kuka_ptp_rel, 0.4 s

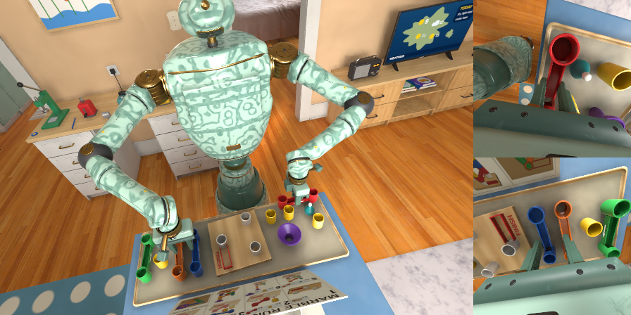R joints 78 41 -91 88 -131 94 18, 502 -237 109, 1 -1 -100, 3 -100 1, 41. L joints 67 45 -94 111 90 -91 7, 379 190 47, 0 0 -100, 100 -1 0, 23. Torso joints 408. Base. Camera 883 -35 814, -72 4 -69, 18 98 -13

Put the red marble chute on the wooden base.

R: PTP_REL {A1 -0.04, A2 -0.06, A3 0.02, A4 -0.27, A5 0.09, A6 -0.07, A7 -0.19}
L: PTP_REL {A1 8.11, A2 -2.40, A3 1.27, A4 1.82, A5 11.04, A6 -7.21, A7 2.85}
L: GRIP(1.2)
